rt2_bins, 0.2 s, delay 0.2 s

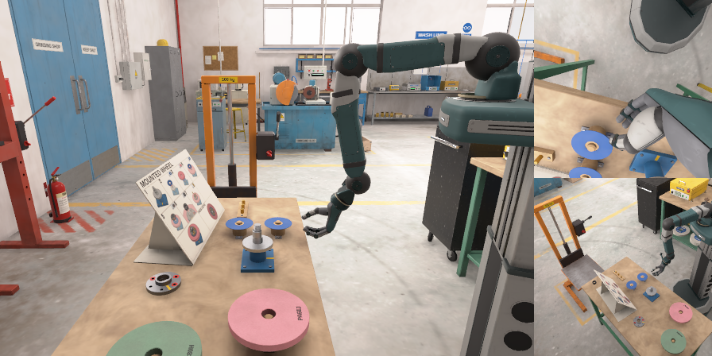R 516 7 64, 95 -6 -31, -30 13 -95, 24, tips 15 28 124, 21 66 125, 4 66 125. Base. Camera 242 1040 572, 36 -88 -31, -93 -38 0

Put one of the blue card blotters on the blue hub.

0 131 129 124 128 128 128 193 128 128 128 128 128 128 128 128 128 128 128 128
